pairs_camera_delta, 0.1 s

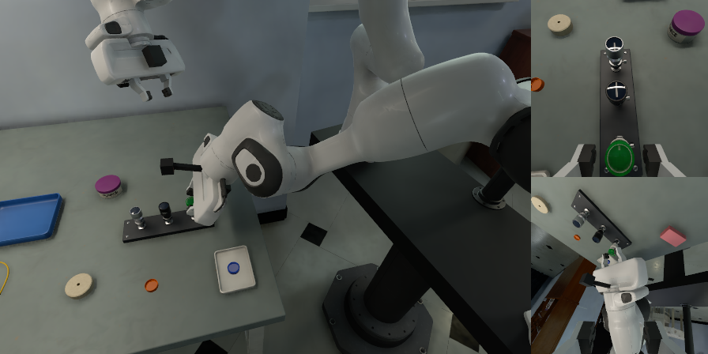R -237 -183 654, 37 91 19, 51 -37 78, 45. L -169 52 688, -62 63 47, -19 -70 69, 44. Camera 606, 3 -71 -71

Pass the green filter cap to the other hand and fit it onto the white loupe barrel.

R: position x=+0 y=+0 z=+0 | L: position x=+0 y=-6 z=-6 rotation rx=+0.0 ry=+0.0 rz=+0.0
